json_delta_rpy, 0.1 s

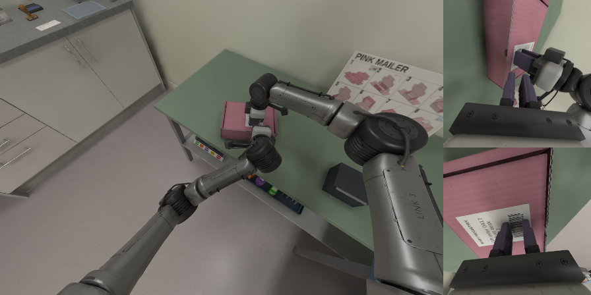R 634 -139 90, 0 0 -100, -99 12 0, 22. L 536 -131 143, 81 -10 -57, 57 -6 82, 11. Base. Head 0 62. Camera 225 0 605, 47 0 -88, 0 -100 0

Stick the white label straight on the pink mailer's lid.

{"right": {"position": {"x": -0.3, "y": -3.0, "z": 22.5}, "rotation": {"roll": 0.0, "pitch": 0.2, "yaw": 0.0}, "grip": 0.66}, "left": {"position": {"x": -2.8, "y": 5.9, "z": 7.3}, "rotation": {"roll": 0.1, "pitch": -0.1, "yaw": 0.1}, "grip": 0.55}}
